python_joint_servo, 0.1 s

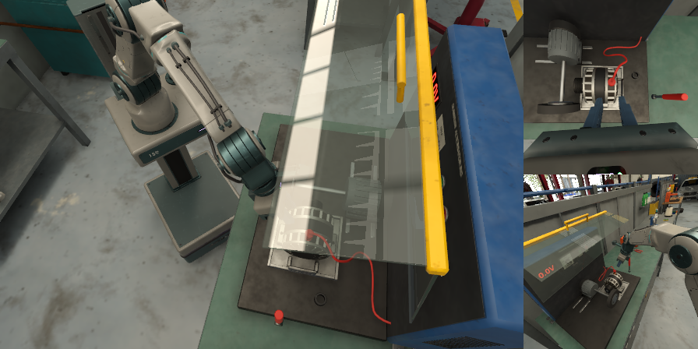R joints -14 29 -10 84 25 49 -58, 682 131 1142, 32 27 -91, 76 -64 8, 28. Torso joints 582. Camera 906 -54 1795, -45 25 -86, 54 84 -4
arm.servo_j([-0.246, 0.513, -0.174, 1.460, 0.434, 0.853, -1.016])
arm.gripper.move(0.028)
torso.move(0.582)

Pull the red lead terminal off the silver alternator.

arm.servo_j([-0.262, 0.627, -0.179, 1.370, 0.451, 0.869, -0.914])
